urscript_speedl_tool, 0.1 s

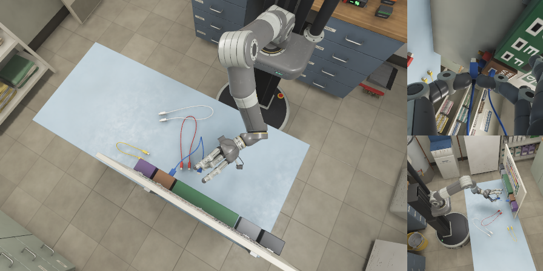R -66 980 176, -85 14 -50, 9 -91 -41, 6, tips 0 -17 158, 30 95 176, 0 12 160, -30 95 176. Base. Camera 1162, -6 95 31, 100 6 0

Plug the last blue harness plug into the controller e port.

speedl(in_tool([0.027, 0.097, -0.022, -0.15, -0.35, 0.58]), a=5)
rq_move(255)
set_thumb([0.000, 0.000, 0.000])
set_index([0.000, 0.000, 0.000])
set_middle([0.000, 0.000, 0.000])
set_ring([0.000, 0.000, 0.000])
set_base([0.000, 0.000, 0.00])
